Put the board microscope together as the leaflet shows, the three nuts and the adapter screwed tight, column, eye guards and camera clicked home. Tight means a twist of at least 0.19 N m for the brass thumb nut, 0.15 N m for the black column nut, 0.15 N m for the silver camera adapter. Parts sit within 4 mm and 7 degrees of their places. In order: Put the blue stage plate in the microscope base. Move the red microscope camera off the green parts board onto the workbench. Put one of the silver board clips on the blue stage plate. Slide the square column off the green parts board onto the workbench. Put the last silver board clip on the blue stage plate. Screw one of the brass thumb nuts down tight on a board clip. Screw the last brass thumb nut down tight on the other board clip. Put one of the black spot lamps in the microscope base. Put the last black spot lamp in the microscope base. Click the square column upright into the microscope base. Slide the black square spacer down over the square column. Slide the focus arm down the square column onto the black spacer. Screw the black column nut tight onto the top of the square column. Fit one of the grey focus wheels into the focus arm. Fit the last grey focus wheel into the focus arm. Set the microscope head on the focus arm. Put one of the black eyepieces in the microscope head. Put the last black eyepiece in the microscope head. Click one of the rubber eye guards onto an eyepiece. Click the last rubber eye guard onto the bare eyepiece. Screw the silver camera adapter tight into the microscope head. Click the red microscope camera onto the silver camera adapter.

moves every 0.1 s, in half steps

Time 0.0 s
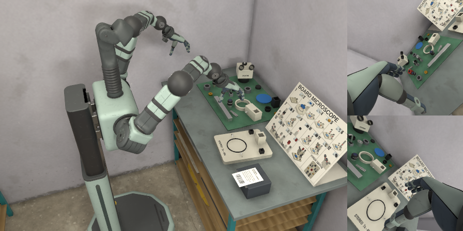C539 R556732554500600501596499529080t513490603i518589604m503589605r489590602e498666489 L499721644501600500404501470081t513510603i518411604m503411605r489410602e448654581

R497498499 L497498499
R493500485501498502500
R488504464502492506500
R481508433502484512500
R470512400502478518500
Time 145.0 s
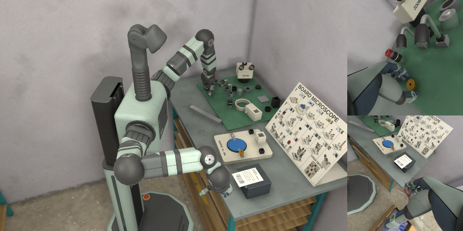C539 R525742430455588515583535544080t513490603i518589604m503590605r489590602e460683407 L545800658501600500479500402037t513485604i520436606m506436605r491466555e529687612

hold
hold
hold
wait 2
L501500497
hold
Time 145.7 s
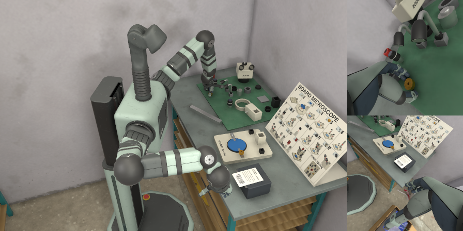C539 R524742430455588515583534544080t513490603i518589604m503590605r489590602e460683407 L545801658501600500479500402037t513485604i520436606m506436605r491466555e529688612

hold
hold
Lt500497500i500504499m500503500
Lt500495501i500506500m500505501
Lm500505500
Lt500496500i500504500m500505500
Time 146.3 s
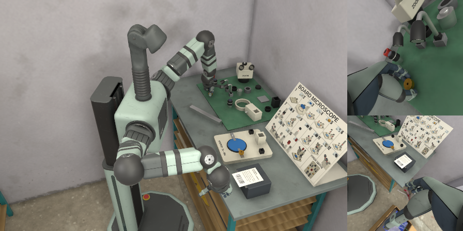C539 R524742430455588515583535544080t513490603i518589604m503590605r489590602e460683407 L545801657501600500479500402027t513481605i520441606m506440605r491466555e529688612

Lt500495500i500506500m500506500
Lt499495500
Lt499496500i500505500m500505500
Lt500499500i500502500m500502500
Lt501491497i499505498m500505497r500500499
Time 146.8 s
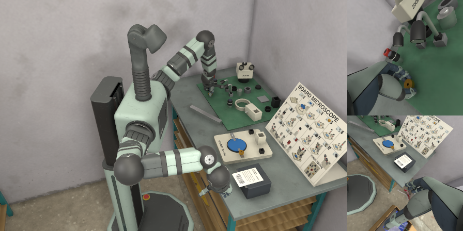C539 R524742430455588515583535544080t513490603i518589604m503590605r489590602e460683407 L545801657501600500479500402020t513478605i520446606m506445606r491466555e529688612

Lt502481494i499508497m499509496r500500497
Lt503475491i498511496m499512495
Lt501483495i499507498m499508497
Lt501485495m500509497r500500498
Lr500500498
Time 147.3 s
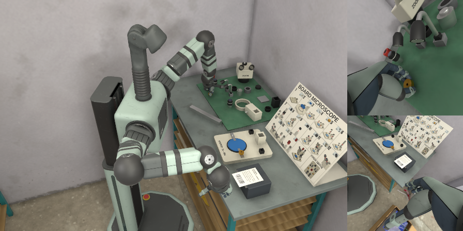C539 R524742430455588515583535544080t513490603i518589604m503590605r489590602e460683407 L545801657501600500479500402017t513476604i520447605m505445605r491466552e529688612

L498492501r500500498
L498482501r500500498
L497476499
L497476499r500499498
L498482501
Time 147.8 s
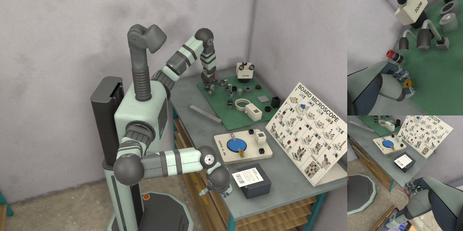C539 R524742430455588515583535544080t513490603i518589604m503590605r489590602e460683407 L545796657501600500479500402017t513476604i520447605m505445606r491466549e528684610

L498490501
Lr500499499
hold
hold
L502498480
L507496458
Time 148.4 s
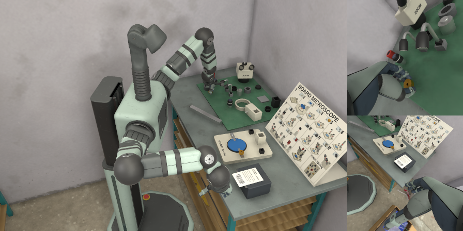C539 R524742431455588515583535544080t513490603i518589604m503590605r489590602e460683407 L545796655501600500479500402017t513476604i520447605m505445606r491464548e528683609

L515492428500498500500
L519490402500496500500
L524490383500496500500
L524490379501496502500
L524490379501494502500
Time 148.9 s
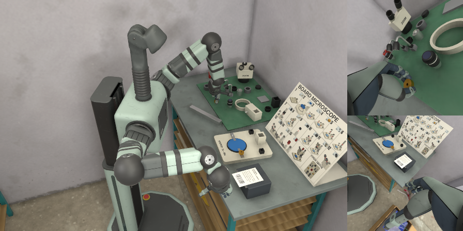C539 R524742430455588515583535544080t513490603i518589604m503590605r489590602e460683407 L552793626500600500482500402017t513476604i520448605m505445606r491464548e535680590

L524490379500494500500
L524492377500496500500
L526492378500496500500
L526490378500496500500
L526490378500496500500
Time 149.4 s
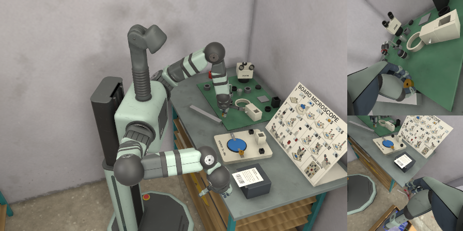C539 R524742430455588515583535544080t513490603i518589604m503590605r489590602e460683407 L559791592500600501486501401017t513476604i520448605m505445606r491464548e535679564

L525492381501494502500
L524492385
L521492397498496501500t500484495m500510496r500499499
L518494412t500485495
L513504441500498500500
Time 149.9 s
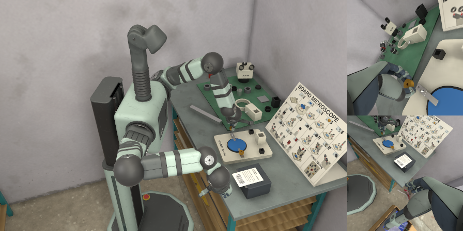C539 R524742430455588515583534544080t513490603i518589604m503590605r489590602e460683407 L565789565500600501490501401017t513476604i520448605m506445606r491464547e532681547

L505514469
L501512489
L500504500
hold
hold
hold
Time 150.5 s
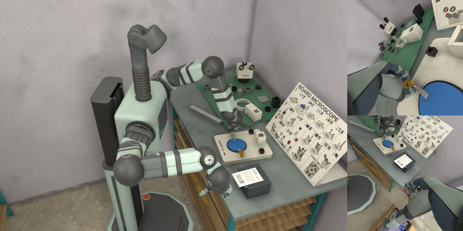C539 R524742430455588515583534544080t513490603i518589604m503590605r489590602e460683407 L566791561499600501490501400017t513476604i520448605m506445606r491463547e532684544

hold
L499500504
hold
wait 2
L497506505
L497514505
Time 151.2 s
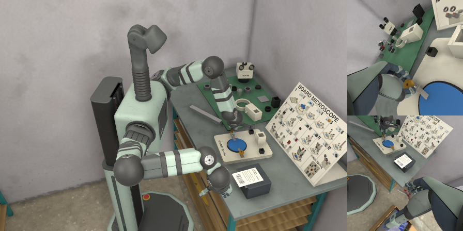C539 R524742430455588516583534544080t513490603i518589604m503590605r489590602e460683407 L566792562499600501490501400017t512476604i520448605m506445606r491463547e533684544

L499512504
hold
hold
Lt502485495i499506498
hold
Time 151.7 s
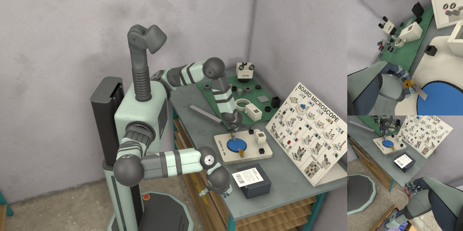C539 R524742430455588516583534544080t513490603i518589604m503590605r489590602e460683407 L566794562499600501490501400017t512476604i520448605m506445605r491463547e533686544

L498500501497500499500
hold
L499502503
L499506503
L499506503
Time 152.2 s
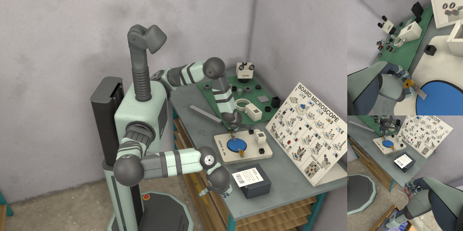C539 R524742430455588516583534544080t513490603i518589604m503590605r489590602e460683407 L566794562500600500490500400017t513476604i520448605m506445605r491463547e534686544

L499504503
L499502503
hold
hold
L499498503t502483495m499510496
Lt502484495m499509496
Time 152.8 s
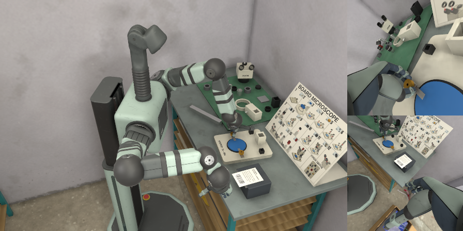C539 R524742430455588516583534544080t513490603i518589604m503590605r489590602e460683407 L566795562500600500490500400017t513476604i520448605m506445605r491463547e534687544

L499500503t502482494i498506498m499510495
L499502503t501483495
L499502503t501484495i499505498m500509496
L499502503500504500500
L499502503500522500500
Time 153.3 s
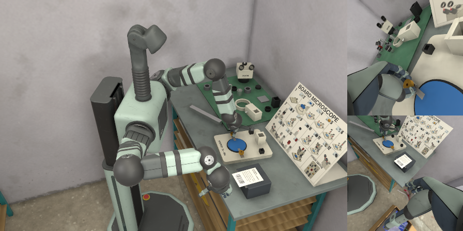C539 R524742430455588516583534544080t513490603i518589604m503590605r489590602e460683407 L566796562500600501487501401017t514476604i520448604m506446605r491463547e534687544

L499502503500546500500t501483495e494490502
L499502503498578501500t501480493i499506498m499510496e499486517
L501502502498600501500t501478492i498508498m499511495
L501502502498610501500t501477492
L499502503498610501500
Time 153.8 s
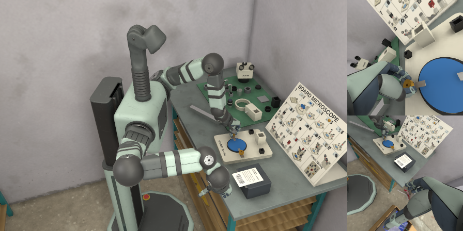C539 R524742430455588516583534544080t513490603i518589604m503590605r489590602e460683407 L566796561499600500419500442016t515476604i519449605m505447604r491463547e533682547

L499502503497596499500t499477491m500510496e511486553
L499502503497582499500e506488544
L499502503500574500500e506490544
L499502503500570500500e514494575
L501502502498568501500
